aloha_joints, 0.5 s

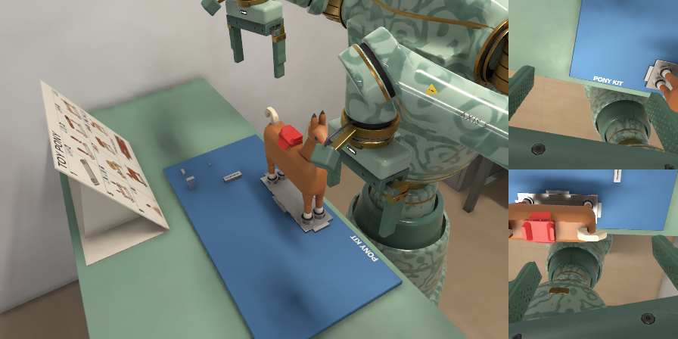R joints 121 30 -81 107 -112 128 21, 412 -102 335, 0 1 -100, 25 -97 -1, 110. L joints 101 54 -72 114 149 -136 -69, 445 253 253, 0 0 -100, -2 -100 0, 110. Torso joints 283. Base. Camera 740 539 657, -32 -70 -64, -87 48 -8
[1.761, 0.947, -1.263, 1.982, 2.608, -2.372, -1.210, 1.00, 2.109, 0.530, -1.411, 1.876, -1.949, 2.236, 0.371, 1.00, 0.283, 0.000, 0.000, 0.000]

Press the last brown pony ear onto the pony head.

[1.762, 0.946, -1.264, 1.982, 2.608, -2.373, -1.209, 1.00, 2.175, 0.860, -1.545, 1.921, -1.986, 2.263, 0.046, 1.00, 0.283, 0.000, 0.000, 0.000]
